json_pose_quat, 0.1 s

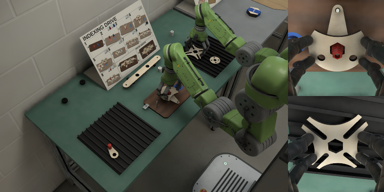R 573 -256 29, 0 0 -100, -98 -17 0, 64, tips 18 -40 147, 18 40 147, -18 40 147, -18 -40 147. L 489 95 48, 1 -1 -100, 2 100 -1, 69, tips 19 43 147, 18 -42 147, -18 -42 147, -18 47 147. Base. Camera -14 846 1114, 42 -47 -78, -75 -66 0
{"right": {"position": [0.573, -0.256, 0.029], "rotation": [0.001, -0.766, 0.643, -0.001], "gripper": 0.064, "thumb": [0.018, -0.040, 0.147], "index": [0.018, 0.040, 0.147], "middle": [-0.018, 0.040, 0.147], "ring": [-0.018, -0.040, 0.147]}, "left": {"position": [0.489, 0.095, 0.048], "rotation": [0.006, 0.012, 1.000, -0.003], "gripper": 0.069, "thumb": [0.019, 0.043, 0.147], "index": [0.018, -0.042, 0.147], "middle": [-0.018, -0.042, 0.147], "ring": [-0.018, 0.047, 0.147]}, "base": [0.000, 0.000, 0.000]}

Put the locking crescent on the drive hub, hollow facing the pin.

{"right": {"position": [0.573, -0.256, 0.028], "rotation": [0.000, -0.766, 0.643, -0.001], "gripper": 0.049, "thumb": [0.019, -0.020, 0.143], "index": [0.018, 0.009, 0.139], "middle": [-0.018, 0.007, 0.138], "ring": [-0.018, -0.007, 0.138]}, "left": {"position": [0.490, 0.096, 0.042], "rotation": [0.006, 0.011, 1.000, -0.003], "gripper": 0.055, "thumb": [0.019, 0.026, 0.145], "index": [0.018, -0.010, 0.140], "middle": [-0.018, -0.012, 0.141], "ring": [-0.018, 0.011, 0.141]}}
